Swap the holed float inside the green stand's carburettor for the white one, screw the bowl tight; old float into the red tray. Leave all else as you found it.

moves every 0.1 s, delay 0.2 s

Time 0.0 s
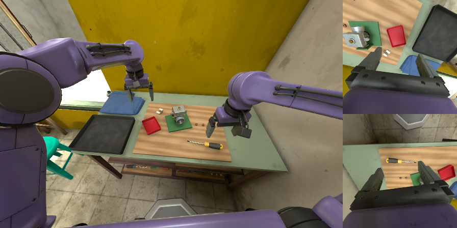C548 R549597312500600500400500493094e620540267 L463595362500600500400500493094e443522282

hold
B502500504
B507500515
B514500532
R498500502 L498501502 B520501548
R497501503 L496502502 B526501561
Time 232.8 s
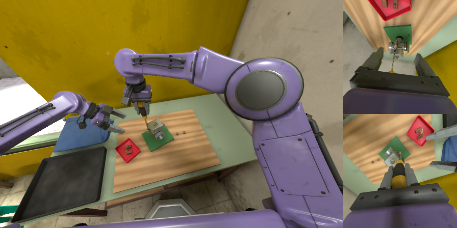C548 R469594338500600500400500509030e536528290 L442612336563577514479500598085e370569254

R500502499501573500500e500498497
R500502499500569500500e499498497
R500502500500549500500
hold
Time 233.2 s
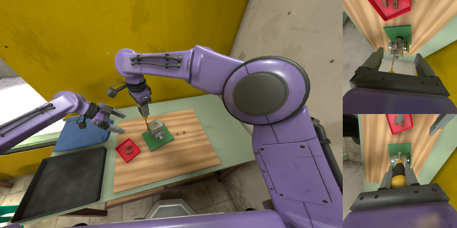C548 R469593338500600500454500589030e535526287 L442612336563577514479500598085e370569254

hold
hold
hold
R500499500500495500500
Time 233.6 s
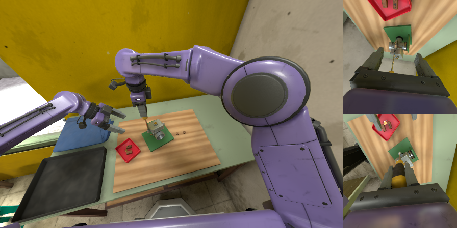C548 R469594338500600500485500599030e534525286 L442612336563577514479500598085e370569254

R500497500500486500500
R500496500500465500500
R500496501501445500500e513508515
R500498501500431500500
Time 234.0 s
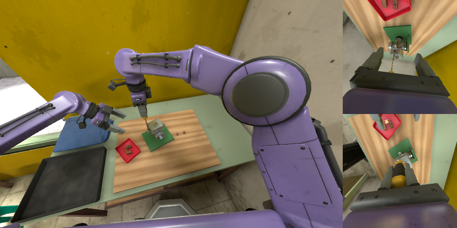C548 R469593338500600500469500595030e535526287 L442612336563577514479500598085e370569253

R500499501500427500500
R499500501500427500500e512515518
R498500500500427500500
R499500500500427500500e511519518
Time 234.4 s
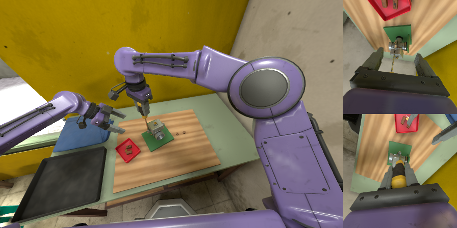C548 R469593338500600500408500539030e539530293 L442612336563577514479500598085e370569253

R499500499500427500500
R500500500500427500500
R499500499500427500500e507521514
R499499499500426500500
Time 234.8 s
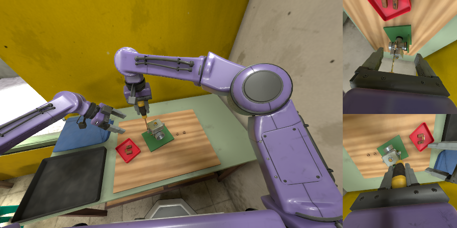C548 R468593338500600500412500453030e543536299 L442612336563577514479500598085e370569253

R499500499500426500500e505524514
R500499499500426500500
R500500499500427500500e503523511
R500500498500427500500
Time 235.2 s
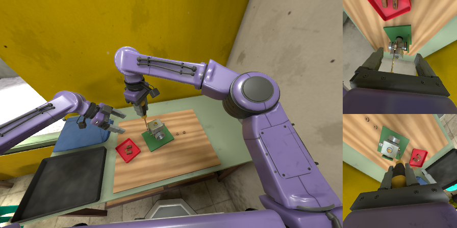C548 R468592338500600500482500402030e545544304 L442612336563577514479500598085e370568253

R500500498500427500500e501525509
R501500499501427500500
R501500499501426500500e499526508
R502500499501426500500
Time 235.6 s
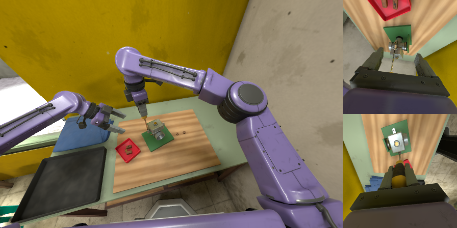C548 R468592337500600500566500425030e545552307 L442612336563577514479500598085e370569253

R501500499500426500500e497526505
R501500500500427500500
R501500500500427500500
R501500500501427500500e496513502
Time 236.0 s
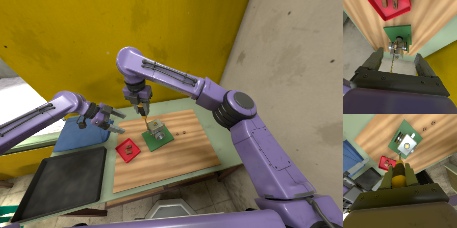C548 R469592337499600500600501494029e545558308 L442612336563577514479500598085e370568253

R501500500501426500500e499507501
R501500500501426500500e499501501
R501500501500426500500e500500500
R501500501500427500500
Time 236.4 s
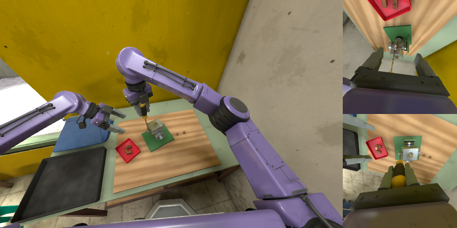C548 R469593337500600500559500581029e544564309 L442612336563577514479500598085e370569253

R500501501500431500500
R500502500500451500500
R500504500500476500500
R500504500500499500500
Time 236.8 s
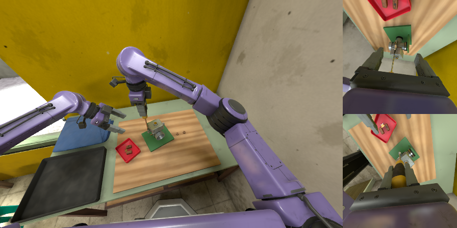C548 R469593338499600500487500599029e543566309 L442612336563577514479500598085e370568253

R500503500500513500500
R500503500500535500500
R500502499500555500500e508483500
R499502499500569500500
